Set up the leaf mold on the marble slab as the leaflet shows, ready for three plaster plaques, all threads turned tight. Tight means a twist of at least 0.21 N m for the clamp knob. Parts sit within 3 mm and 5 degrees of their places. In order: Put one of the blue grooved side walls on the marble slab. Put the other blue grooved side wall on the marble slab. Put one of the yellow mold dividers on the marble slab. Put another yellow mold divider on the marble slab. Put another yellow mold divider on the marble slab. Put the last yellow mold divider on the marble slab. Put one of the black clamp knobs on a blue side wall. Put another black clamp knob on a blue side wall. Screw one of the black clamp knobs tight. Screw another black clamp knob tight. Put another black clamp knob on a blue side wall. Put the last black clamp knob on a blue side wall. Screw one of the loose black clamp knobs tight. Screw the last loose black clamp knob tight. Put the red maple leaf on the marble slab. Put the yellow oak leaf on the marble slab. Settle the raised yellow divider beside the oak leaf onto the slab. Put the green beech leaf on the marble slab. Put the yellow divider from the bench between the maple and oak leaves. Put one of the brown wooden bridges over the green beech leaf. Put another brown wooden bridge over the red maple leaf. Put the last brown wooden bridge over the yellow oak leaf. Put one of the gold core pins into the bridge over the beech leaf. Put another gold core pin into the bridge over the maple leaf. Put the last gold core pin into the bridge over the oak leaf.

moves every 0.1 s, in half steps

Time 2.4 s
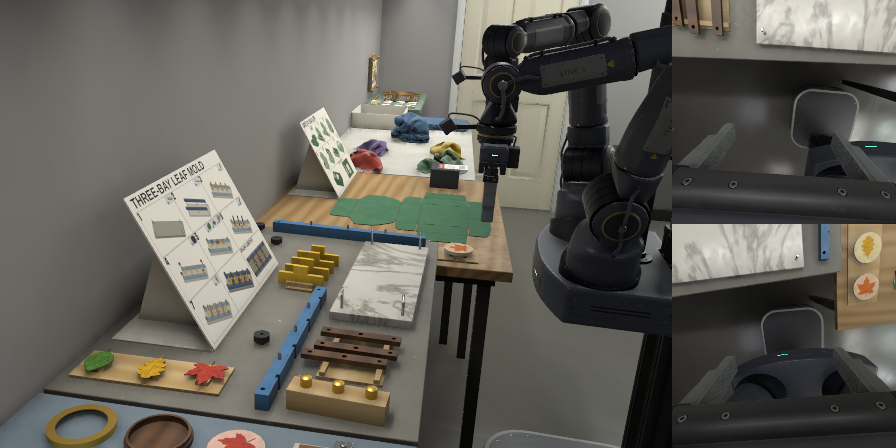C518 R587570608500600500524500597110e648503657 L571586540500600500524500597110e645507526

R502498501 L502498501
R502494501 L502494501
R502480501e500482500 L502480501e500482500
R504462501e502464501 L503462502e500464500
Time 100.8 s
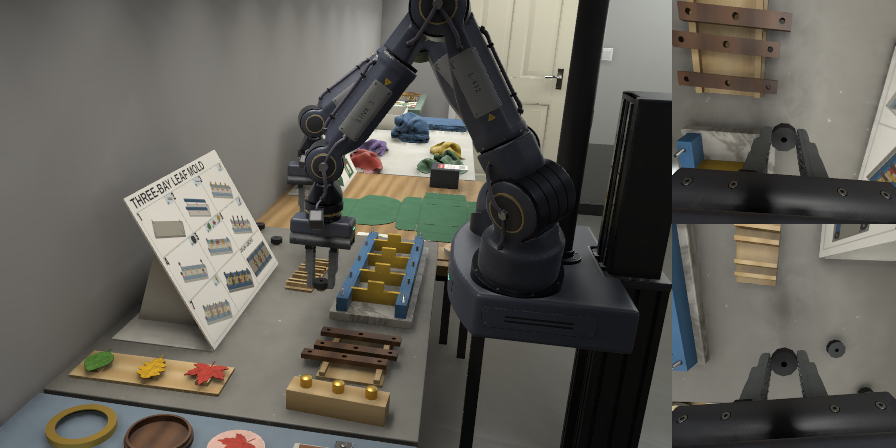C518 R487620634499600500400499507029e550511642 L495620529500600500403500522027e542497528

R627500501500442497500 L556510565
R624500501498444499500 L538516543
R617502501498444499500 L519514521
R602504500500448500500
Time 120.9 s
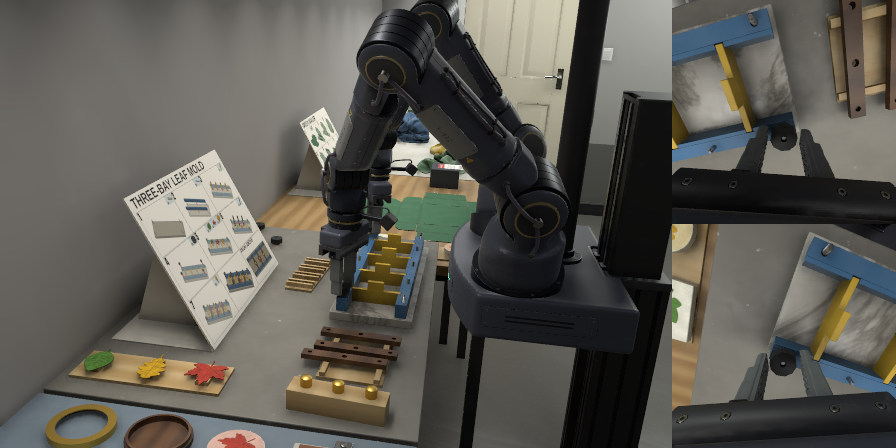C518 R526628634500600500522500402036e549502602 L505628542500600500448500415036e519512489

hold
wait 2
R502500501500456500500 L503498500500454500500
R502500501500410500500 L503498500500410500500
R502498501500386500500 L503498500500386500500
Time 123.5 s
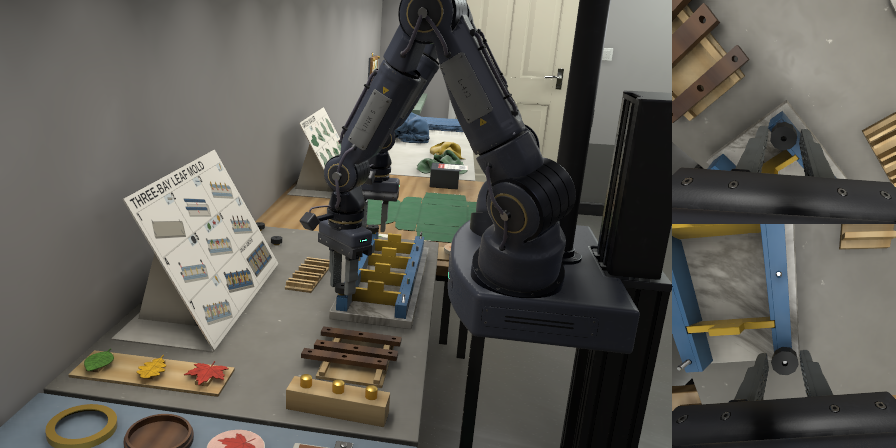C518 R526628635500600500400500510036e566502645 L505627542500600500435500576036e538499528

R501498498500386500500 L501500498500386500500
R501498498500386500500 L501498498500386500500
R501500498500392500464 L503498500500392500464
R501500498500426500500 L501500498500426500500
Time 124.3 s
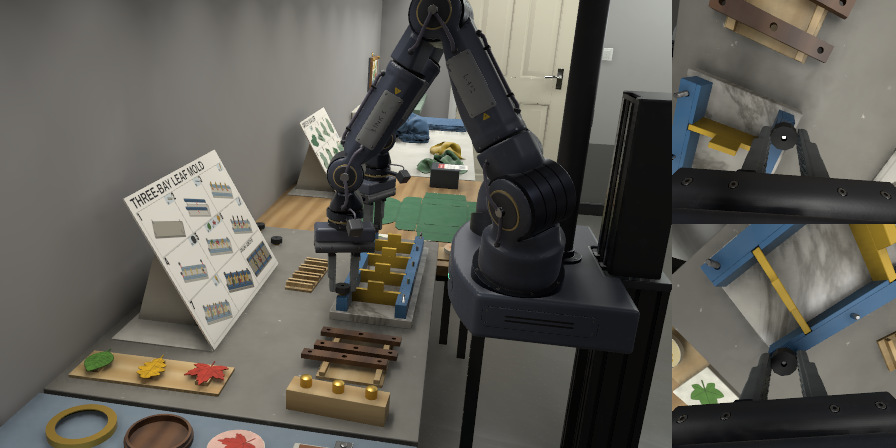C518 R526628635500600500434500425029e568505651 L505628542501600500400501491029e542500538

hold
hold
R504498498500546500500 L502500497500546500500
R504498498500592500500 L502500497502590501500
R504498498500614500500 L502500497502614501500
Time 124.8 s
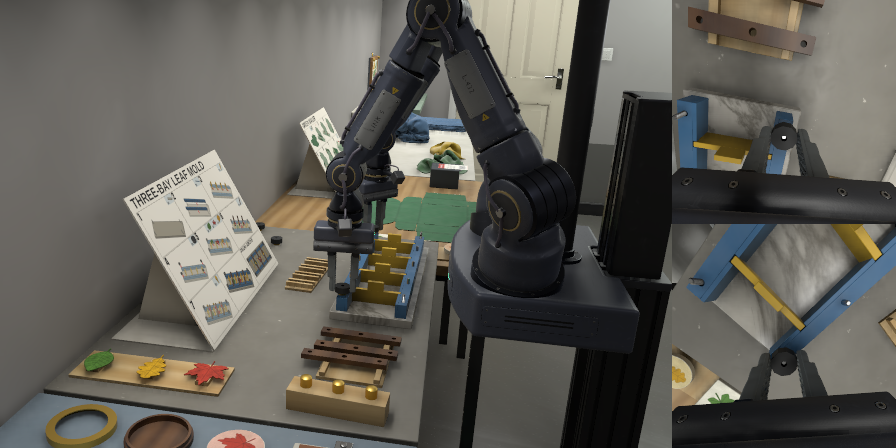C518 R526628635500600500415500448029e567504649 L505628542500600500402500521028e541499535

R504498498500616500500 L502500497500614500500
R504498498500616500500 L501500498499614502500
R503498500500616500500 L501500498500614500500
R503498500500616500500 L501500498500614500500
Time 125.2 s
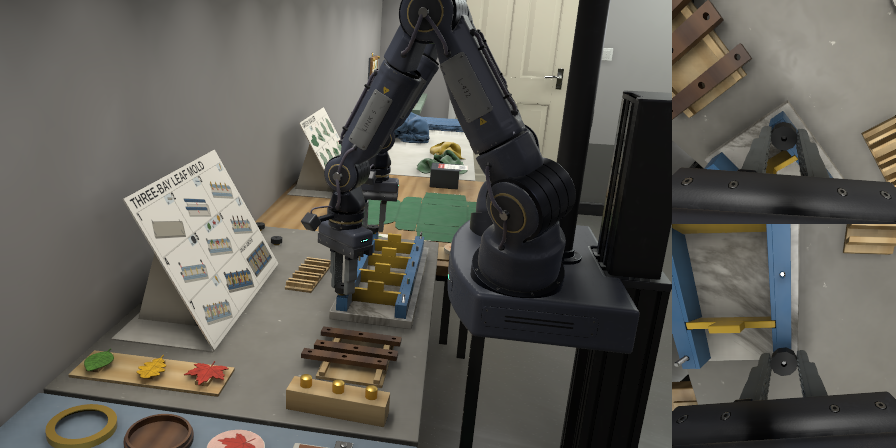C518 R526628635500600500403500525029e565502644 L505628542500600500448500585028e537499527

R504498498500620500500 L501500498500616500500
R504498498500620500500 L501500498500616500500
R504498498500616500500 L501500498500616500500
R504498498500618500500e484492459 L501500498500616500500
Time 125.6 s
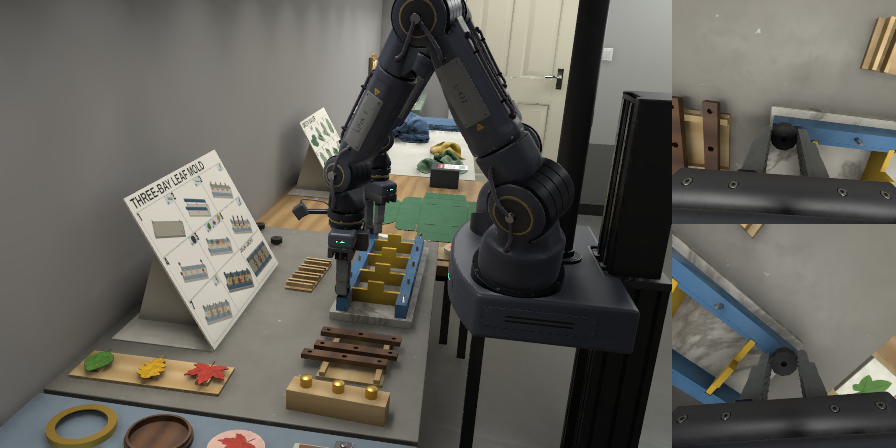C518 R526628635500600500453500588029e563500638 L505628542500600500528500596028e533500518

R504498498501616498500 L500500500501614498500
R504498498501616498500 L500500500501614498500
R504498498500616500500 L502500501500614500500
R504498498500616500500 L502500501502614501500
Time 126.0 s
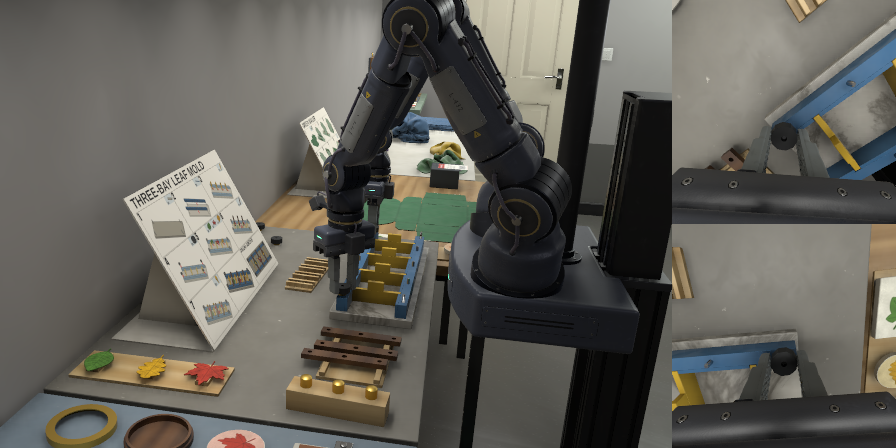C518 R526628635500600500522500598029e560499630 L505628542500600499584500555028e529502510

R504498498500618500500 L502500501502616501500
R504498498500616500500 L502500501502614501500
R504498498500614500500 L502500501501612498500
R504498498500616500500 L502500501500614500500
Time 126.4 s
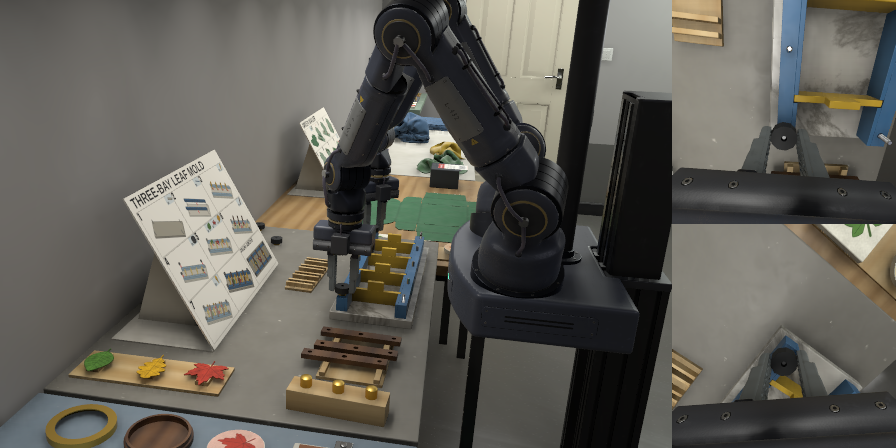C518 R526628635500600500591500541029e557498622 L505628542500600500594500466028e526504503

R504498498500616500500 L503500500500614500500
R504498498500616500500 L503500500501616498500
R504498498500616500500 L503500500501616498500
R504498498500618500500 L503500500500616500500
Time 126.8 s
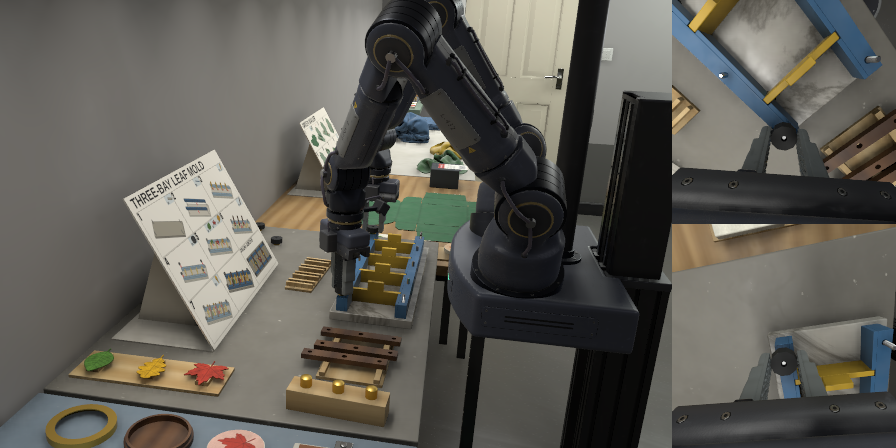C518 R526628635500600500593500463029e553499613 L505628542500600500540500408028e522508496

R504498498500618500500 L503500500500616500500
R504498498500618500500 L503500500500616500500
R504498498500610500510 L503498500500608500510
R504498498500576500507 L503498500500574500508
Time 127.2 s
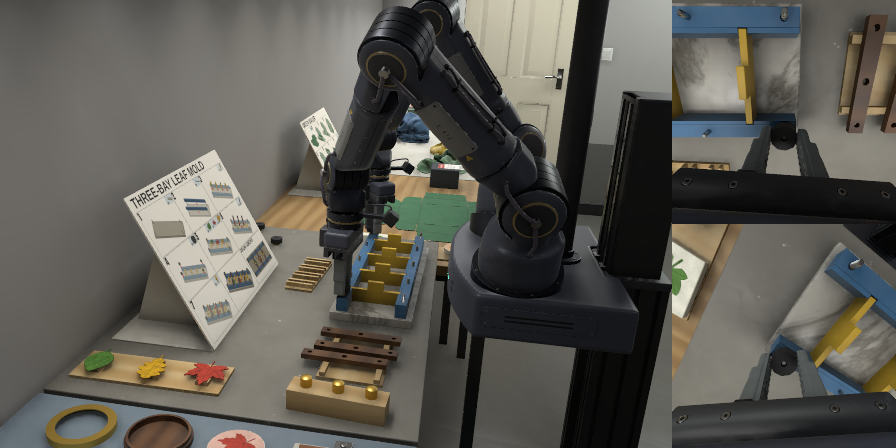C518 R526628635500600500545500411029e549501604 L505628542500600500470500405028e520512490

R504498498500534500500 L503498500500534500500
hold
R503498500500502500500 L503500500
R500500500
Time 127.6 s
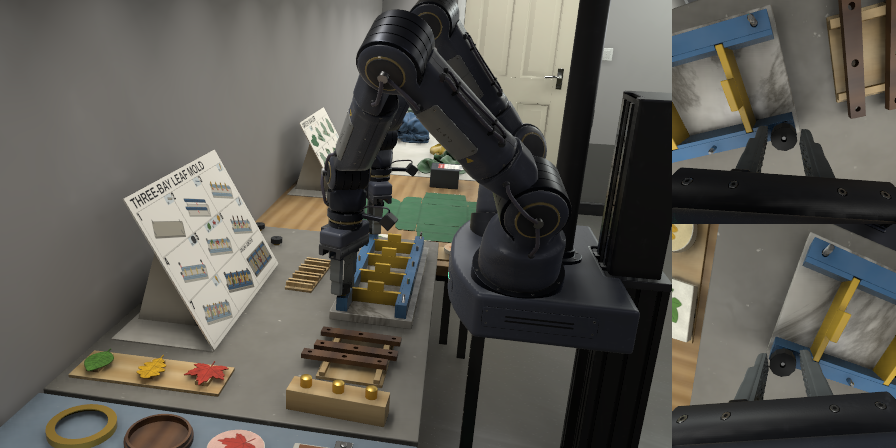C518 R526628634500600500522500403036e549502602 L505628542500600500448500415036e519513489

hold
hold
hold
R503498500500456500500 L502498501500454500500
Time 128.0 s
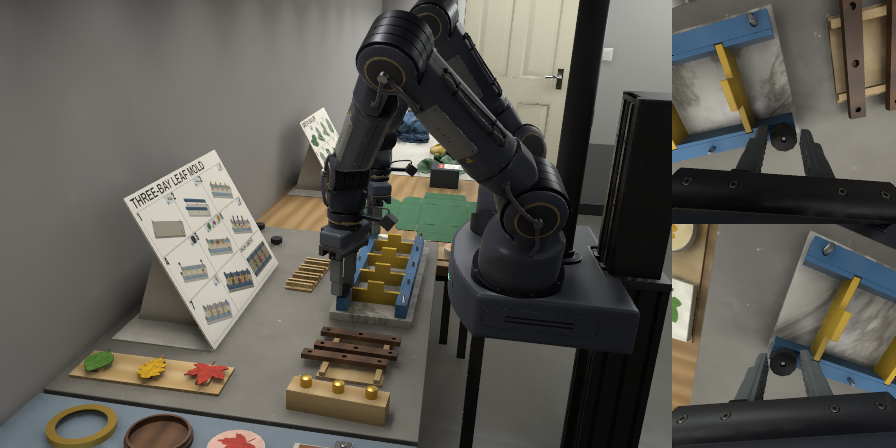C518 R526628634500600500522500402036e549502602 L505628542500600500448500414036e519513489

R503498500500410500500 L502498501500408500500
R502498501500384500500 L502498501500384500500
R502500501500382500500 L503498500500384500500
R502500501500382500500 L501500498500382500500
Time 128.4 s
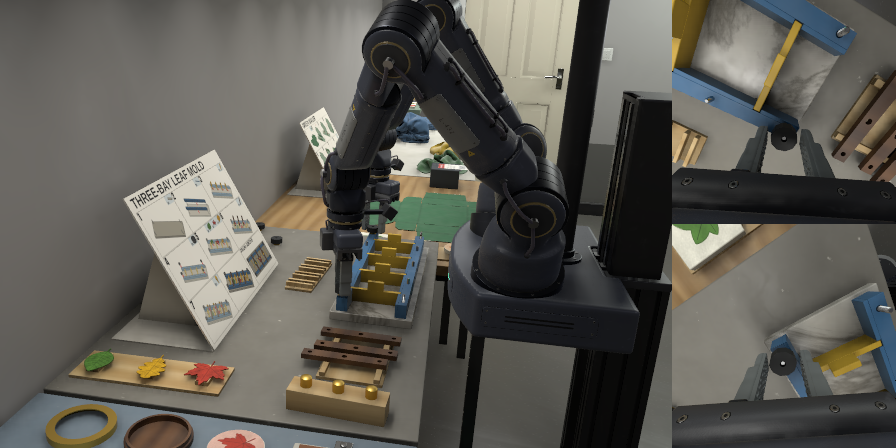C518 R526628634500600500581500441036e552500610 L505628542500600500517500401036e521509494

R503498500500384500500 L503500500500382500500
R502498501500386500500 L503498500500384500500
R501498498500386500500 L503498500500384500500
R501498498500384500500 L501498498500382500500
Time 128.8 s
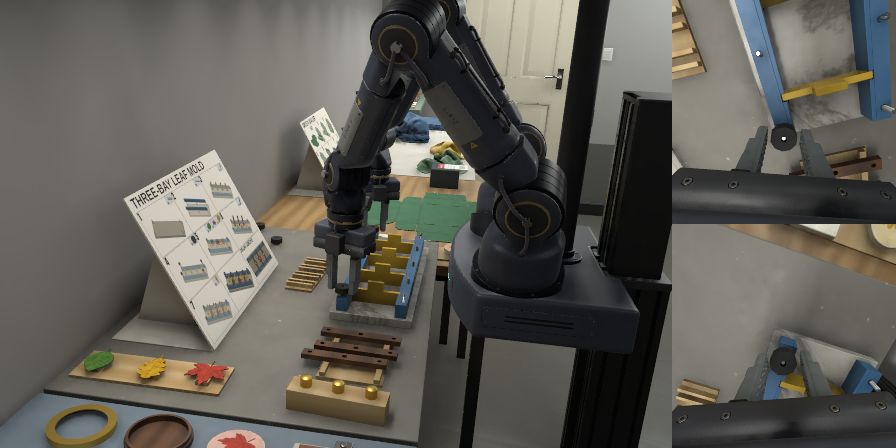C518 R526628634500600500596500529036e555498619 L505628542500600500589500455036e525505500

R501498498498384499500 L501498498500384500500
R502500501498382499500 L503498500500382500500
R502500501500384500500 L502500501500384500500
R503498500500386500500 L503500500500386500500
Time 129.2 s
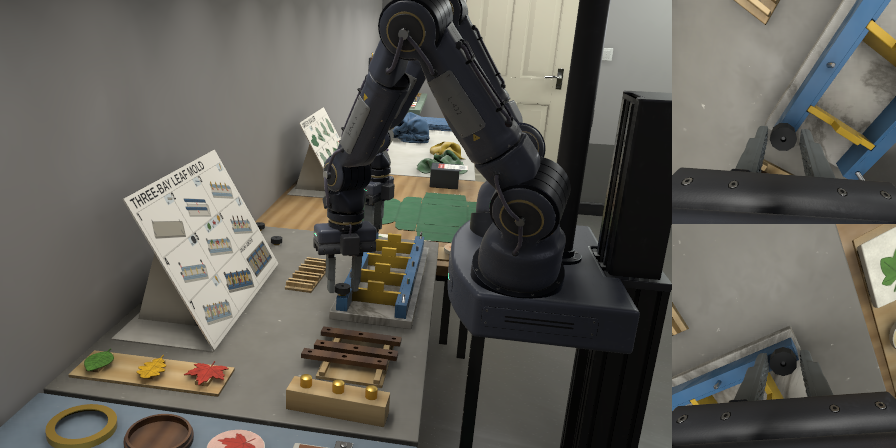C518 R526628635500600500543500590036e558499627 L505628542500600500593500536036e528502507

R502498497500382500500 L501498498500382500500
R501498498500386500500 L501498498498384499500
R501500498500386500500 L500500500500384500500
R502498501500384500500 L503500500500382500500
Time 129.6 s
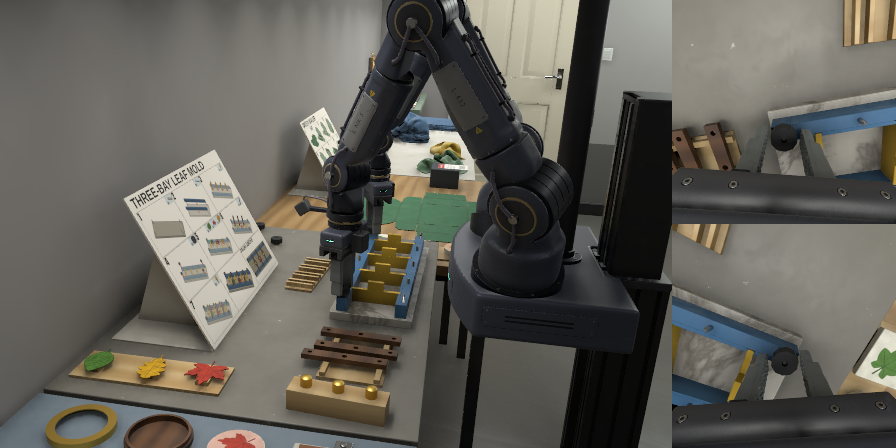C518 R526628635500600500464500593036e561500635 L505628542500600500537500593036e532500515

R503498500500384500500 L504498498500384500500
R501498498500382500500 L501498498500384500500
R501500498500382500500 L501500498500382500500
R501500498500382500500 L501500498500382500500
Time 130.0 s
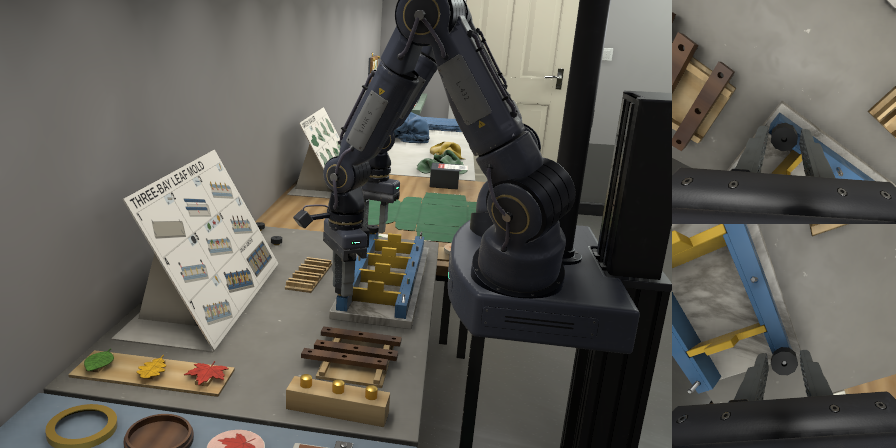C518 R526628635500600500407500537036e564501642 L505628542500600500457500590036e535499524

R503498500500384500500 L503498500500384500500
R503498500500382500500 L503498500500382500500
R501498498500384500500 L503500500500384500500
R501500498498382499500 L501500498500384500500
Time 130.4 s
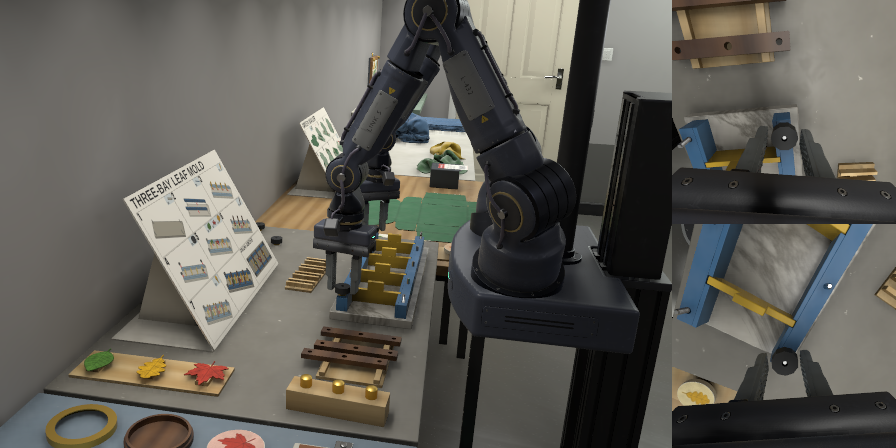C518 R526628635500600500410500456036e567504648 L505628542500600500404500529036e540499533

R501500498500390500464 L501498498500390500464
R501500498500426500500 L501498498500426500500
R502498497500464500500 L501498498500466500500
L501500498500492500500
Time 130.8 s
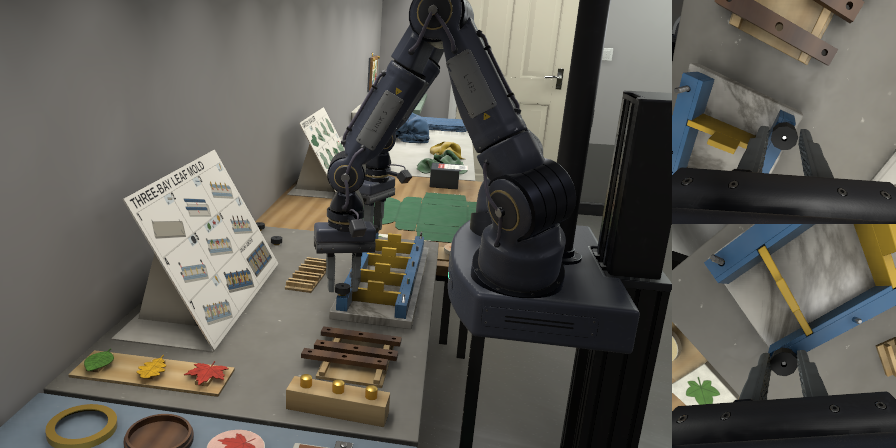C518 R526628635500600500438500421029e568506651 L505628542500600500401500485028e543500539

L501500498
hold
R503498500500500500500
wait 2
R503498500500546500500 L502500497500548500500
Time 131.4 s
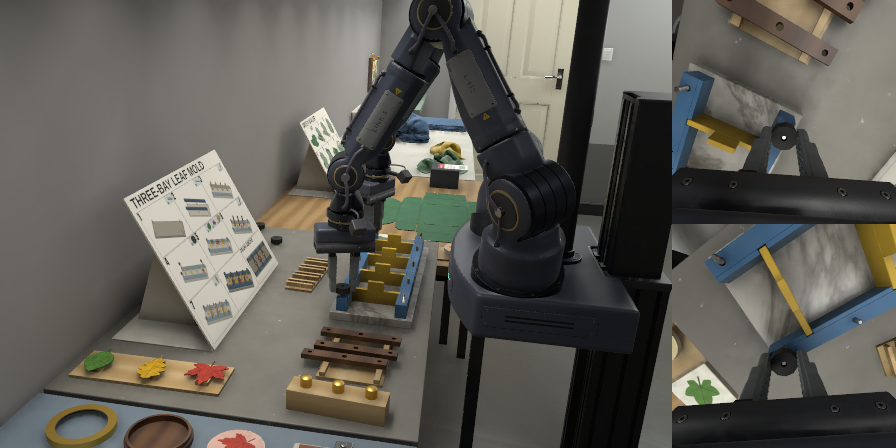C518 R526628635500600500438500421029e568506651 L505628542500600500401500485027e543500539

R503498500500594500500 L502500497500594500500
R503498500500620500500 L502500497500618500500
R503498500500622500500 L501500498500620500500
R503498500500620500500 L501500498500618500500
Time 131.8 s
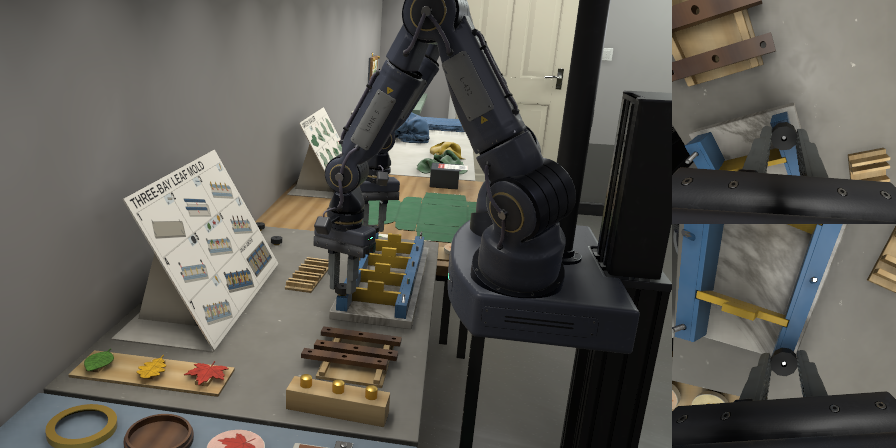C518 R526628635500600500400500492029e566503647 L505628542500600500423500563027e539499531

R503498500500620500500 L501500498502618501500
R503498500500622500500 L501500498502618501500
R503498500500620500500 L501500498500618500500
R503498500500620500500 L501500498500618500500
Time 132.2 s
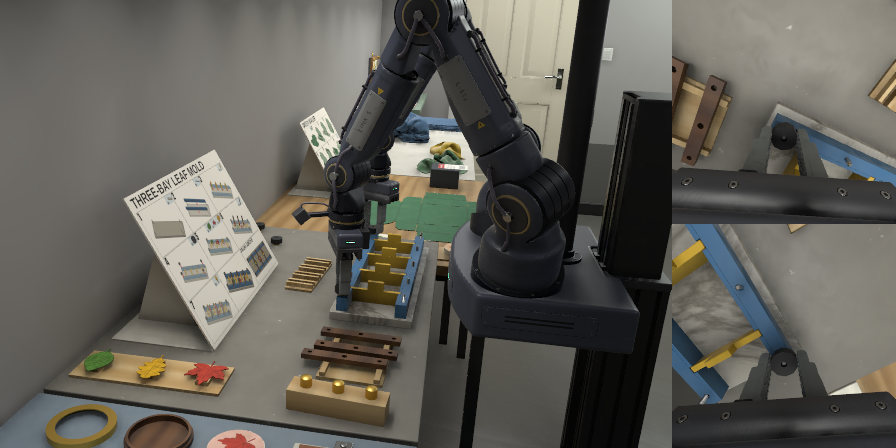C518 R526628635500600500420500560029e564501641 L505628542500600500485500599027e535499523

R504498498501622498500 L501500498500620500500
R504498498501620498500 L501500498501618498500
R504498498500622500500 L501500498501620498500
R504498498500622500500 L502500501500620500500
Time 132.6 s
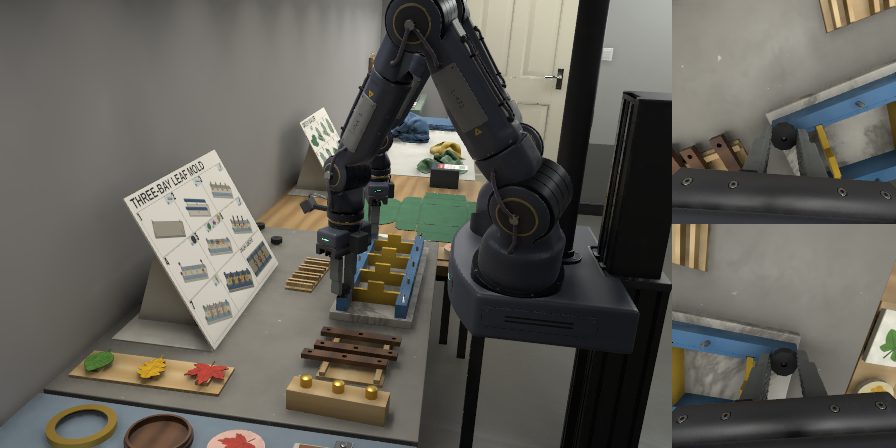C518 R526628635500600500503500600029e561500634 L505628542500600500572500570027e531501514

R504498498500618500500 L502500501500616500500
R504498498500620500500 L502500501500618500500
R504498498500620500500 L502500501500618500500
R504498498500618500500 L502500501502618501500
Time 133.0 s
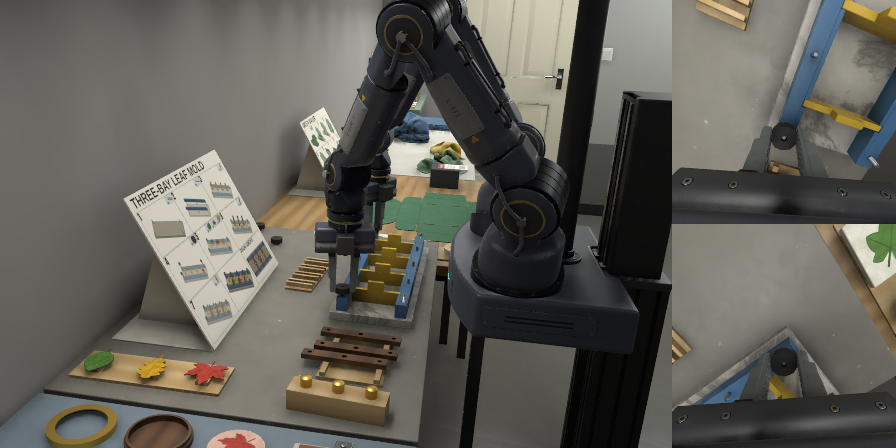C518 R526628635500600500577500564029e558499626 L505628542500600499600500493027e527503506

R504498498500618500500 L503500500500616500500
R504498498500620500500 L503500500501618498500
R504498498500616500500 L503500500501616498500
R504498498500606500500 L503500500500606500500
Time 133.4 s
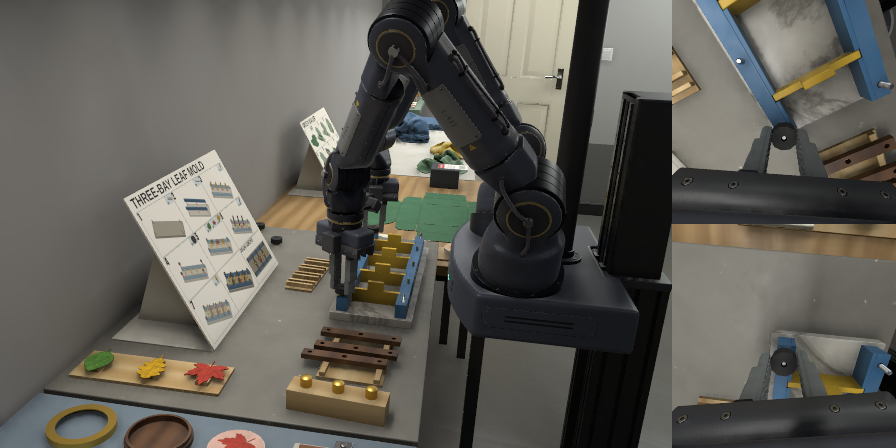C518 R526629635500600500599500488029e555499618 L505628542500600500563500422027e524506499

R504498498500594500500 L503500500500592500500
R504498498500588500500 L503500500500586500500
R504498498500584500500 L503500500500582500500
R503498500500554500500 L503500500500554500500
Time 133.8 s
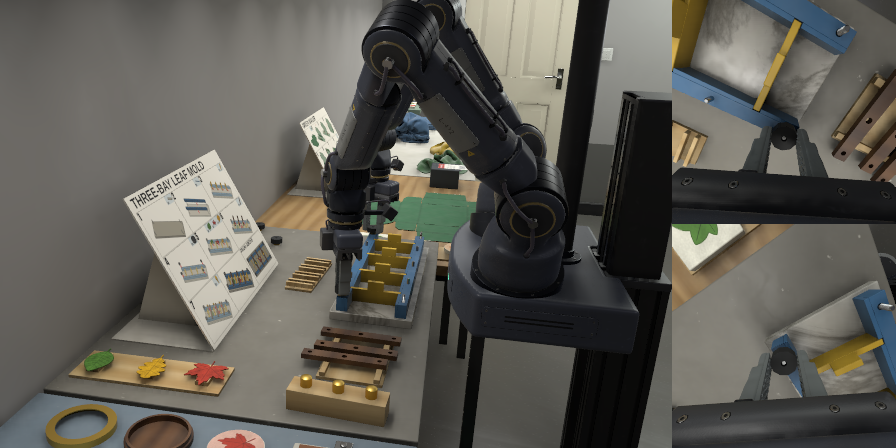C518 R526628635500600500576500435028e552499611 L505628542500600500511500401027e522509494

R503498500500500500500 L503498500500500500500
hold
hold
hold
hold
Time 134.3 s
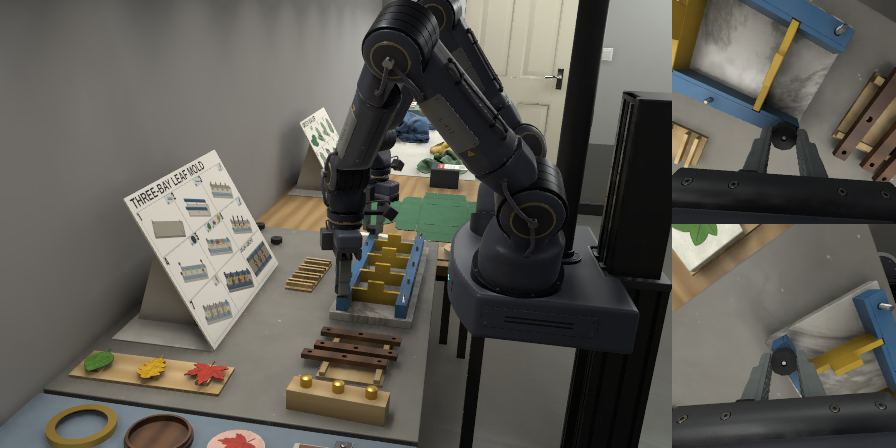C518 R526628635500600500580500439027e552499611 L505628542500600500515500401027e522509494

R503498500500506500500
R503498500500548500500
R503500500500586500500
R501498498500574500500
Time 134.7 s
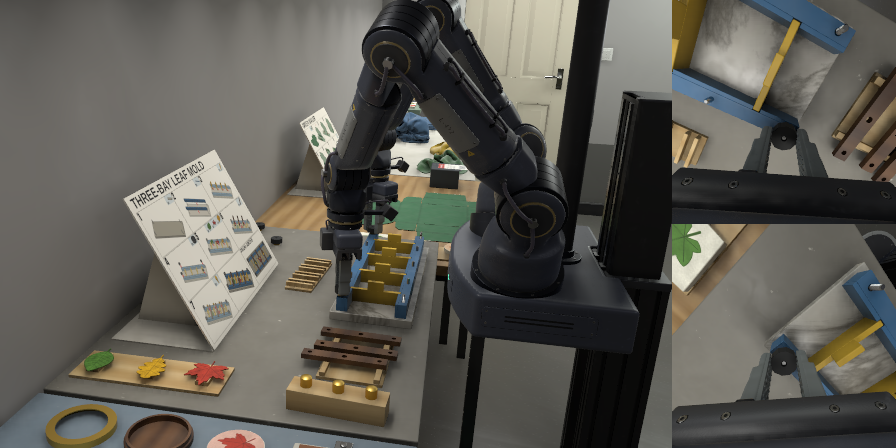C518 R526628635500600500559500420027e551500608 L505628542500600500515500401027e522509494

hold
R503498500500490500500 L503498500500500500500
hold
hold
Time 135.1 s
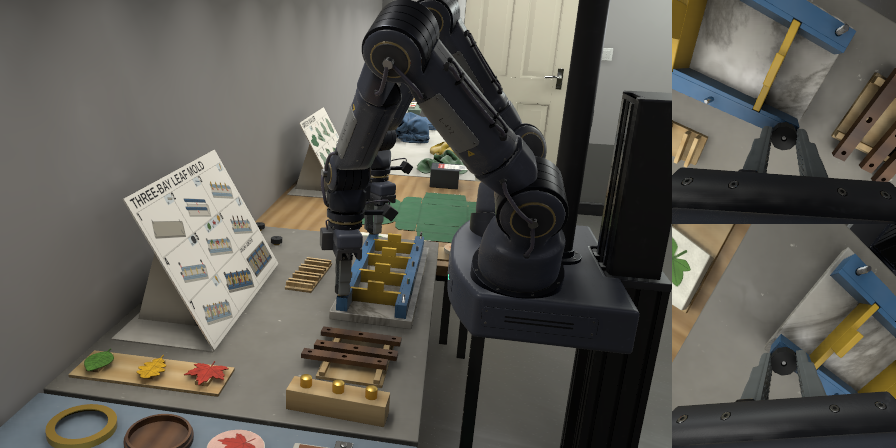C518 R526628635500600500552500415027e550501607 L505628542500600500516500401027e522509494

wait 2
R503498500500496500510 L503498500500500500510
R503498500500498500509 L503498500500500500509
hold
R503498500500498500500
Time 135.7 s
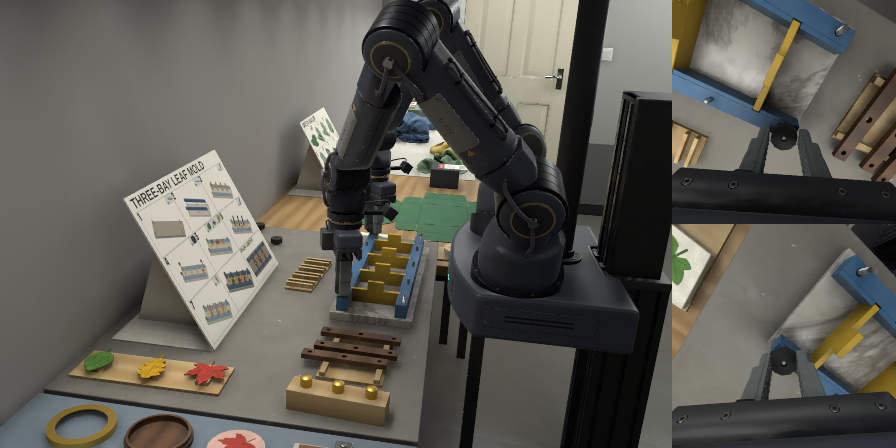C518 R526628635500600500553500415033e550501607 L505628542500600500516500401036e522509494

hold
hold
R500500500 L500500500
hold
hold
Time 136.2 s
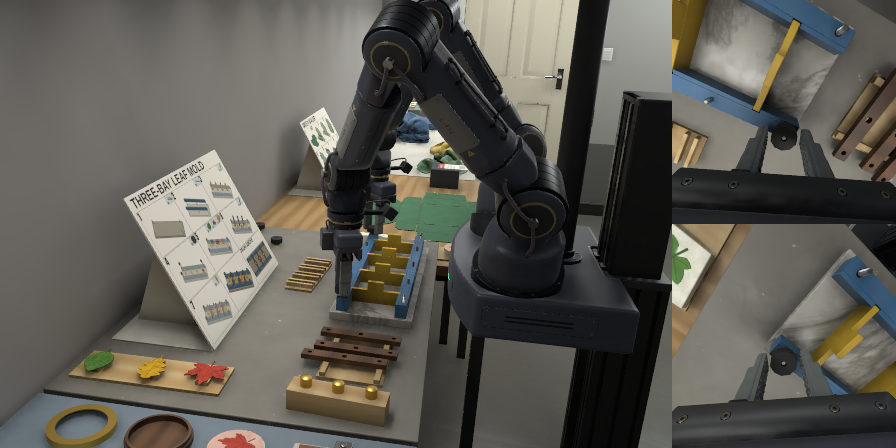C518 R526629635500600500554500416036e550501607 L505628542500600500516500401036e521509494

hold
R503466500 L503468500
R503438502500496500500 L501440506500498500508
R505434507500478500500 L491436531502482497500
